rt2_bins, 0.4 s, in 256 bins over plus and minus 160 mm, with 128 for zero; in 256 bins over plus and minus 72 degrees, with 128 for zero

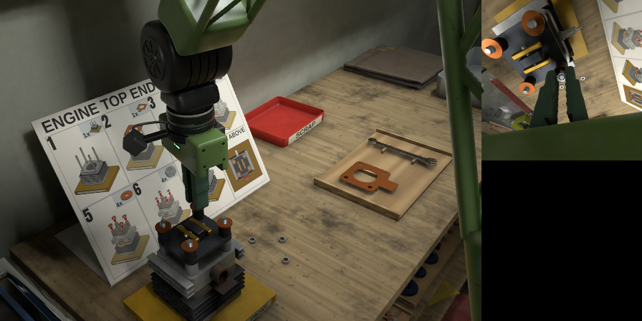R 606 96 171, 0 0 -100, 99 15 0, 12. Base. Camera 65 285 614, 76 -37 -54, -44 -90 -1

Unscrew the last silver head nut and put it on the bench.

0 128 128 128 128 128 191 255 128 128 128
